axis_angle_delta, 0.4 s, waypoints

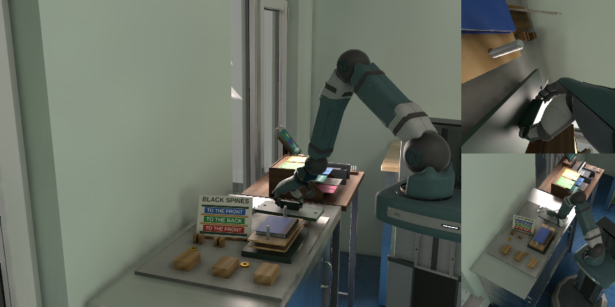R -89 -539 83, -49 -19 -85, 36 -93 0, 64, tips 18 8 125, 21 86 125, 4 86 125. Base. Camera 1311 467 667, -71 -66 -22, -68 74 -2

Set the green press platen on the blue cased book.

position: 0.1 0.1 0.7; rotation: -0.42 0.71 -0.56 0.2; gripper: 4.8; thumb: -0.1 3.8 -0.8; index: -0.1 -2.7 -0.4; middle: 0.0 -1.4 -0.2
base: 0.0 0.0 0.0
